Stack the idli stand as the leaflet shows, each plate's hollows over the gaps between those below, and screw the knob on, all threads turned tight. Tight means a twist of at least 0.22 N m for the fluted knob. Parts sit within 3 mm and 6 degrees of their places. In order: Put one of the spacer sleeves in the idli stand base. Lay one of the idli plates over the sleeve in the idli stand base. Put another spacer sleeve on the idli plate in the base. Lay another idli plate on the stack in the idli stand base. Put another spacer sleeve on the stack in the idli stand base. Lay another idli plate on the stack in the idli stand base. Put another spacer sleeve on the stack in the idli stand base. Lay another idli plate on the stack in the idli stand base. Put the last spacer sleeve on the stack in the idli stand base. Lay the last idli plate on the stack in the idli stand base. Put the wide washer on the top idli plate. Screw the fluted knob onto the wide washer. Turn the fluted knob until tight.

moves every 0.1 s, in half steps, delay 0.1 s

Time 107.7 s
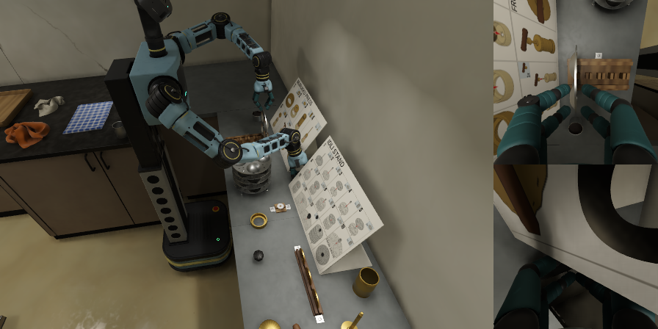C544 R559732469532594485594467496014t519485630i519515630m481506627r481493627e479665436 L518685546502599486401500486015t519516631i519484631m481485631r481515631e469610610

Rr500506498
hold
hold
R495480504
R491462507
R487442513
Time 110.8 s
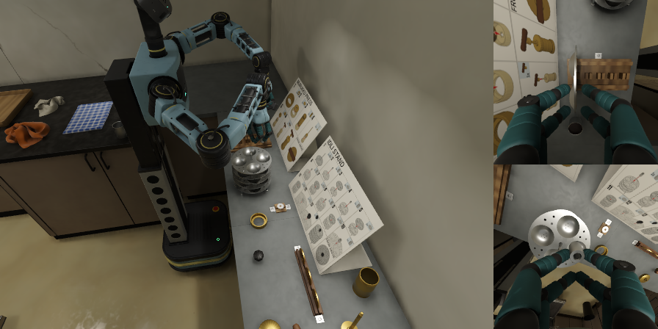C544 R506671463498599487559491420013t519486630i519516630m481506628r481494628e474631403 L518685546502599486401500486015t519516631i519484631m481485631r481515631e469610609

R454548506 L498500501
R477542503
R491528502
R496514501501500502500
hold
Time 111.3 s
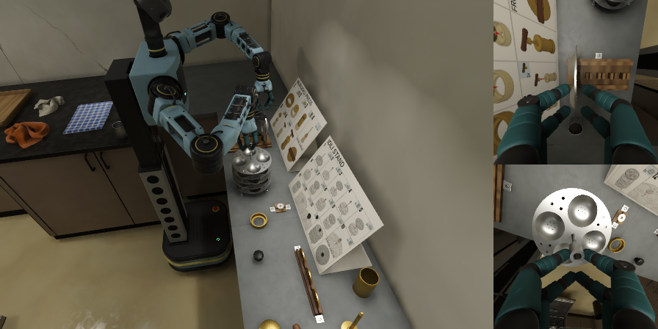C544 R497681464496599488553492416013t519486630i519516630m481506628r481494628e470632400 L518685546502599486401500486015t519516631i519484631m481485631r481515631e469609609

hold
R498498501
R498498501
R497500505496500498500
R493502508493500498500
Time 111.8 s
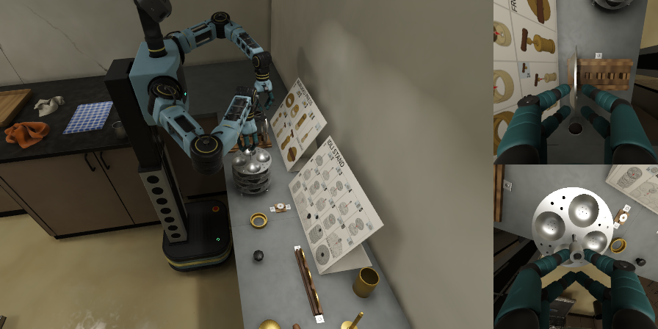C544 R497682464495599489553493416013t519486630i519516630m481506628r481494628e470633400 L518685546502599486401500486015t519516631i519484631m481485631r481515631e469609609

R493504508
R497506505
R497508502499500498500
R497510500
R497510500
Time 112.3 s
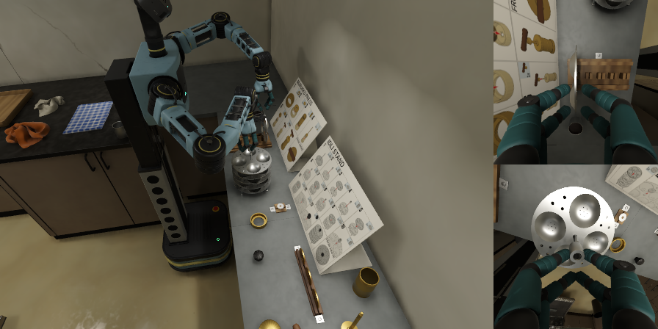C544 R496683465496599485553490416013t519486630i519516630m481506628r481494628e472634402 L518685546502599486401500486015t519516631i519484631m481485631r481515631e469609609

R497508500
R498508501
R498508501
hold
R498498501
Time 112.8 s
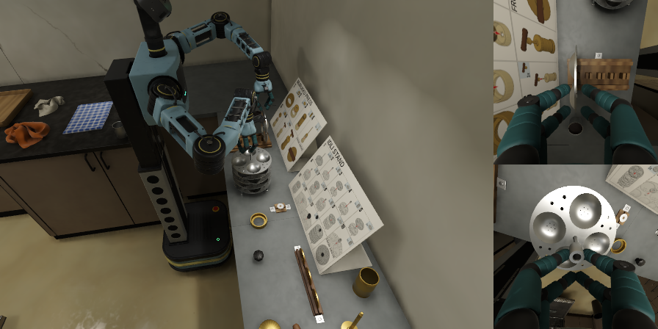C544 R496685465497599485553489416013t519486630i519516630m481506628r481494628e471634401 L518685546502599486401500486015t519516631i519484631m481485631r481515631e469609609

hold
hold
hold
hold
hold
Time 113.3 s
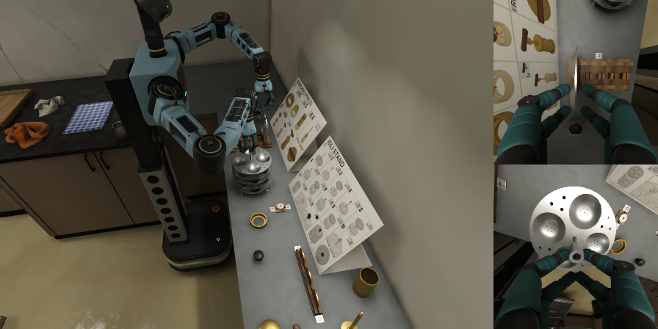C544 R496685465497599485553489416013t519486630i519516630m481506628r481494628e471634402 L518685546502599486401500486015t519516631i519484631m481485631r481515631e469609609

R497488500
R497478500
R497478500
hold
hold
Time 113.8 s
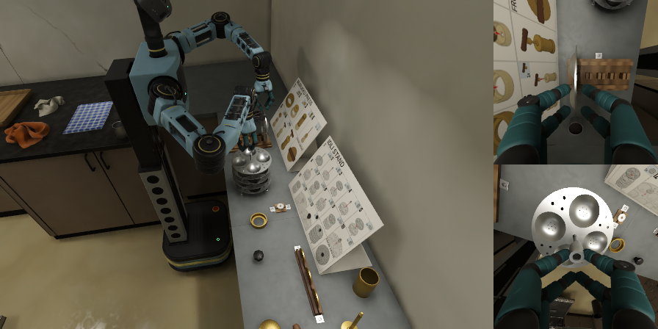C544 R496682465497599486553489416013t519486630i519516630m481506628r481494628e472634401 L518685546502599486401500486015t519516631i519484631m481485631r481515631e469609609

hold
R498500501501500502500
R500502497507500505500
R502502493512500506500
R502506493512500506500i500485494m500494497
R500508497
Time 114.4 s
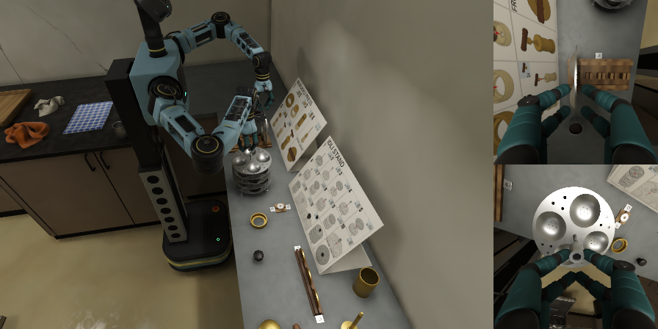C544 R497682464494599490553494416013t519486630i519516630m481506628r481494628e470633400 L518685546502599486401500486015t519516631i519484631m481485631r481515631e469609609

R499510498
R498510501
R498508501
R497508502
R497510502
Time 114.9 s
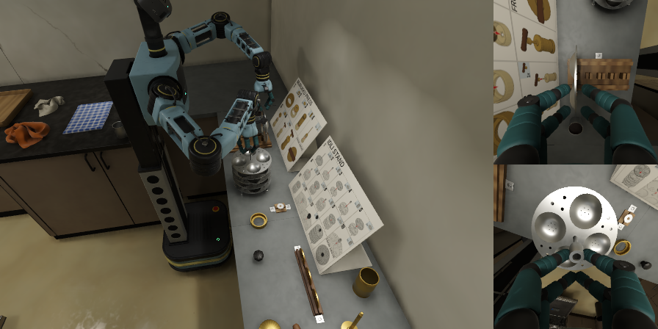C544 R497684464493599492554497416013t519486630i519516630m481506628r481494628e469633399 L518685546502599486401500486015t519516631i519484631m481485631r481515631e469609609

R497510500
hold
R497502500
hold
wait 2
R498514501 L500510500500500503500
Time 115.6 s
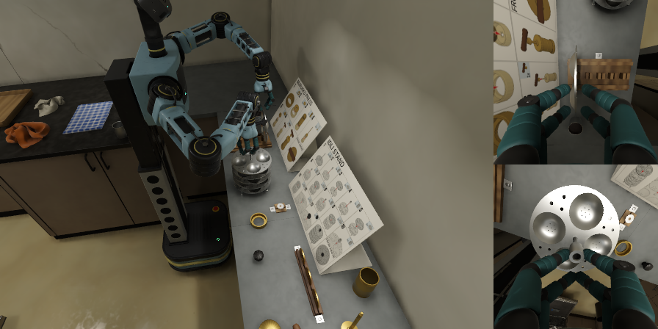C544 R497686464493599492554497416013t519486630i519516630m481506628r481494628e468634399 L518685546502599486401500486015t519516631i519484631m481485631r481515631e469609609

R498530501 L499522498
R498540501 L500532497498500504500
R498540501 L499536498
R497532500 L498532501
R496524501 L496528501500500500500
